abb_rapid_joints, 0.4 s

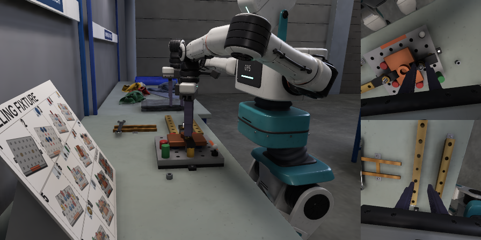R joints 95 71 -77 124 -79 104 -32, 352 -304 128, 0 0 -100, -100 7 0, 39. L joints 112 26 -101 112 -72 82 63, 376 69 105, 0 0 -100, 32 95 0, 26. Torso joints 332. Base. Camera 575 950 372, -18 -95 -25, -98 19 2
T_ROB_R: MoveAbsJ [95.1,71.3,-76.9,124.2,-78.5,103.8,-31.6], vmax, fine, tool0;
T_ROB_R: g_MoveTo 39.4;
T_ROB_L: MoveAbsJ [111.9,26.4,-101.0,111.7,-71.9,82.2,63.2], vmax, fine, tool0;
T_ROB_L: g_MoveTo 26.3;
Set_torso [331.9];
Set_base [0.0,0.0,0.0];

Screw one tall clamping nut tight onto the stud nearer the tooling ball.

T_ROB_L: MoveAbsJ [115.9,25.7,-105.4,112.1,-69.5,78.4,115.8], vmax, fine, tool0;
Set_base [-0.1,0.0,0.0];
